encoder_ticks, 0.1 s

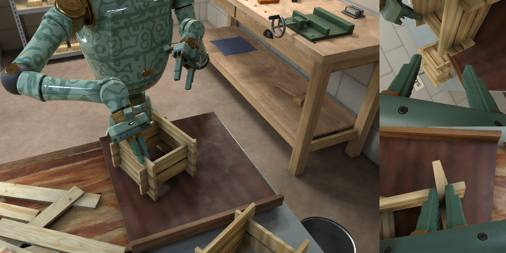R joints 61 61 -64 108 62 -73 -107, 573 -330 157, 64 -2 -77, -3 -100 0, 9. L joints 29 2 -37 128 54 -101 96, 436 -58 244, 53 -67 -52, 8 65 -76, 57. Torso joints 340. Base. Camera 1219 -737 856, -59 53 -61, 67 74 0
2741,2744,1320,3279,2753,1212,832,9,2381,2074,1623,3506,2658,904,3136,57,340,0,0,2048

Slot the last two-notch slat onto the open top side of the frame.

2738,2743,1318,3277,2749,1215,833,0,2382,2074,1623,3505,2658,904,3136,57,340,0,0,2048
